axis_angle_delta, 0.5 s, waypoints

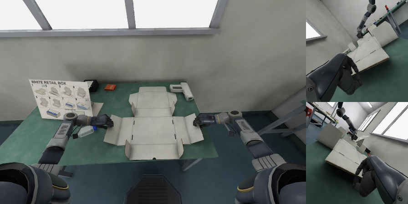R 465 -295 802, 7 46 -89, 13 88 46, 0, tips 17 34 106, 19 50 107, 7 44 64, -9 41 57, -21 41 52. L 457 289 802, 9 -46 -88, -17 87 -47, 0, tips 18 -34 106, 19 -52 108, 7 -44 67, -9 -40 59, -21 -41 54. Base. Head 0 48. Camera 112 0 1449, 67 0 -75, 0 -100 0

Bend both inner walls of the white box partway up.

right position: -0.2 3.6 4.1; rotation: -0.99 0.15 -0.07 4.0; thumb: 0.1 0.7 -0.5; index: 0.3 -1.4 -1.0; middle: 0.0 0.1 -0.2; ring: -0.1 0.2 -0.2; little: 0.0 0.2 -0.2
left position: -0.1 -3.6 4.0; rotation: 0.95 0.29 0.07 3.9; thumb: 0.1 -0.9 -0.6; index: 0.3 1.4 -1.0; middle: 0.0 -0.1 -0.5; ring: -0.1 -0.2 -0.3; little: 0.0 -0.1 -0.3
base: 0.0 0.0 0.0
